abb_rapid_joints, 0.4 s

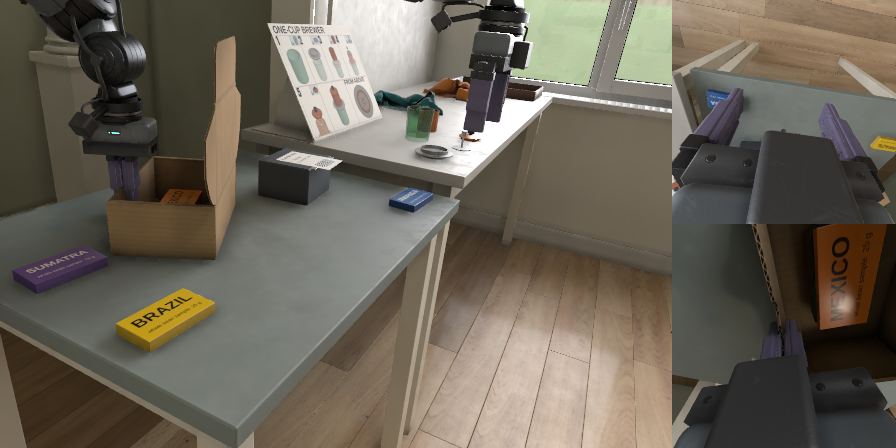R joints -49 14 -63 83 47 -35 -98, -176 -59 64, 0 0 -100, 84 54 0, 7. L joints -26 0 0 122 -4 -96 3, 279 240 222, 0 0 -100, 0 -100 0, 94. Torso joints 629. Base. Camera 453 -542 357, -43 81 -39, 87 50 8
T_ROB_R: MoveAbsJ [-49.4,14.0,-63.0,83.1,47.5,-34.6,-98.3], vmax, fine, tool0;
T_ROB_R: g_MoveTo 6.9;
T_ROB_L: MoveAbsJ [-26.5,-0.4,0.0,122.4,-3.5,-95.9,3.3], vmax, fine, tool0;
T_ROB_L: g_MoveTo 94.0;
Set_torso [628.8];
Set_base [0.0,0.0,0.0];

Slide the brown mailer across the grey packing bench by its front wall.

T_ROB_R: MoveAbsJ [-47.9,12.4,-57.7,88.5,45.5,-39.4,-93.5], vmax, fine, tool0;
T_ROB_R: g_MoveTo 0.0;
Set_base [0.0,0.1,0.0];
